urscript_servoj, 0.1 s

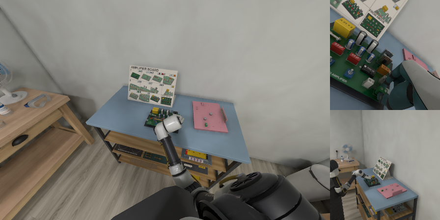R joints 11 -2 106 -31 -81 39, 478 -308 46, 10 -9 -99, 72 -69 13, 1, tips 15 35 124, 17 58 126, 6 45 62, -10 43 56, -22 42 51. Torso joints 349. Base. Head -26 41. Camera 84 -40 636, 65 -33 -68, -44 -90 1
servoj([0.1902, -0.0295, 1.8535, -0.5466, -1.4077, 0.6791])
rq_move(251)
set_thumb([0.015, 0.035, 0.124])
set_index([0.017, 0.058, 0.126])
set_middle([0.006, 0.045, 0.062])
set_ring([-0.010, 0.043, 0.056])
set_little([-0.022, 0.042, 0.051])
set_torso([0.349])
set_base([0.000, 0.000, 0.0000])
set_head([-0.4504, 0.7201])

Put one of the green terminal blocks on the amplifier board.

servoj([0.1860, -0.0295, 1.8444, -0.5479, -1.3967, 0.6859])
rq_move(255)
set_thumb([0.018, 0.047, 0.121])
set_index([0.018, 0.046, 0.122])
set_ring([-0.011, 0.043, 0.056])
set_little([-0.021, 0.041, 0.051])
set_base([0.000, 0.000, -0.0002])
set_head([-0.4476, 0.7213])
